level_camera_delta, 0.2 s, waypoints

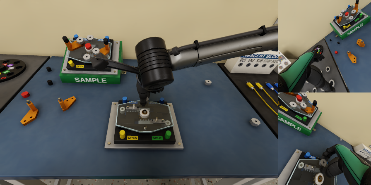R 33 306 298, -1 100 3, 19 -3 98, 19, tips 14 29 124, 24 63 126, 6 64 126, -10 43 56, -22 41 51. L -441 224 211, 0 100 0, 10 0 -100, 96, tips 15 12 123, 21 -106 124, 4 -106 125, -13 -107 122, -28 -104 102. Base. Head -16 32. Camera 378, 4 69 73, 100 -6 0

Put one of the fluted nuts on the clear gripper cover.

R501501500499564498485t502512497i499493498m500493497r500500500l500500500 L500500500500500500500t500500500m500500500 B500500500 E499500
